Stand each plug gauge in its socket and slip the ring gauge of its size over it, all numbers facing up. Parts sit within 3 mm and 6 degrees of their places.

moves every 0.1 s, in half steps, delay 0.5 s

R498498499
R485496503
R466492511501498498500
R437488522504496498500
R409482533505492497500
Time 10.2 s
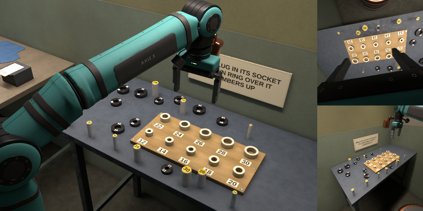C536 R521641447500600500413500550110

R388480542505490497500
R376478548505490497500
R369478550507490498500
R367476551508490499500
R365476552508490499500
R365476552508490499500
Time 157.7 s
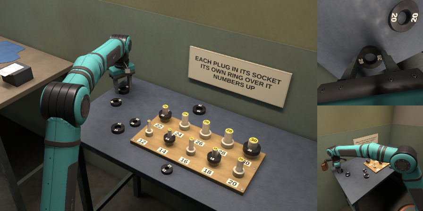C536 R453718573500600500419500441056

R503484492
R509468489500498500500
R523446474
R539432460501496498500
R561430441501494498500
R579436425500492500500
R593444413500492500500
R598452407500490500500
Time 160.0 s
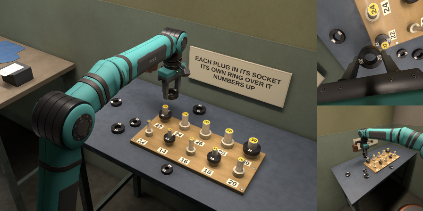C536 R511690518499600500433500426056

R602496402500490500500
R602496402500490500500
R601498404498492499500
R592502412498492499500
R579508425498492499500
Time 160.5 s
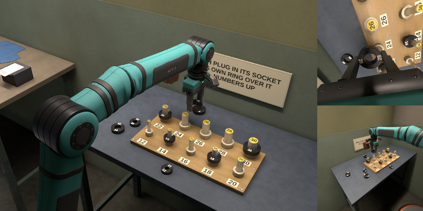C536 R533690498500600500438500421056

R558516446
R536518464
R516514482
hold
hold
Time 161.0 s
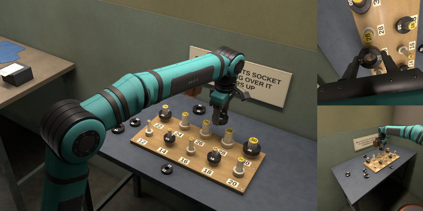C536 R553690479499600500444500417056

hold
hold
hold
hold
R494496501
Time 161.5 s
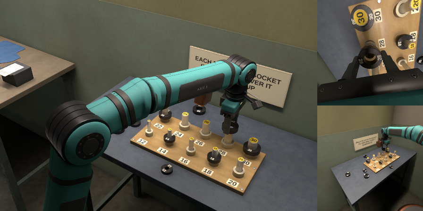C536 R558693474500600500445500417056

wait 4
R497498500
R498504499
R498510499
R498516499
R497520500
R497526500
R497536500
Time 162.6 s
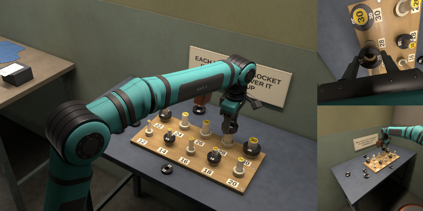C536 R557694475500600500445500417056

R497542498
R497544498
R498540499
R497532500
R497520500
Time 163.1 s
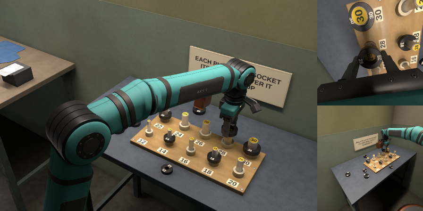C536 R557698475500600500445500417056

R496510499
hold
hold
R498502499501500498514
hold
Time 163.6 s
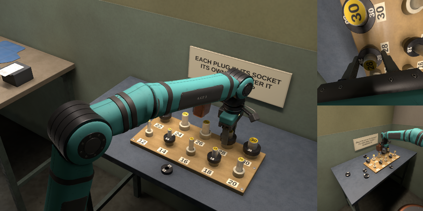C536 R558707475500600500445500417056

hold
hold
hold
R497496500
hold
hold
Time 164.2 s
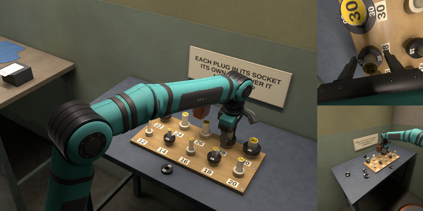C536 R558709475500600500445500417070

R497482500
R497464500
R495438506
R492422514
R484418536500502500500
R476426560499506502503
R468448589499508502500
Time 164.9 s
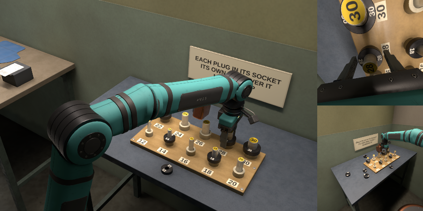C536 R558706475500600500445501417070

R462470610500510500500
R457490624500510500500
R453504628500512500500
R454520627500512500500
R455536625501512498500
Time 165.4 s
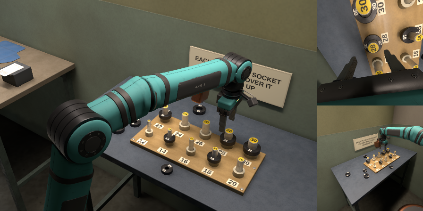C536 R555692483500600500443500418073

R458550622501510498500
R459560618503510500500
R462564607502508501500
R467564594502508501500
R476554570
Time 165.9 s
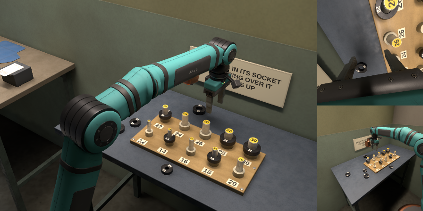C536 R546694509500600499436499423073

R481542546501504498500
R490526523
hold
hold
hold
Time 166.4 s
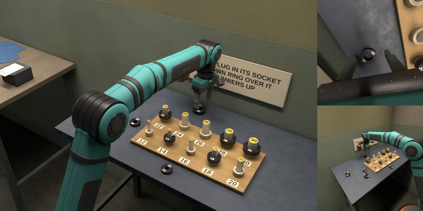C536 R539707531500600500432500427073

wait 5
R498508496
R497520498
R497532498
R497538498500500500495
R498532499
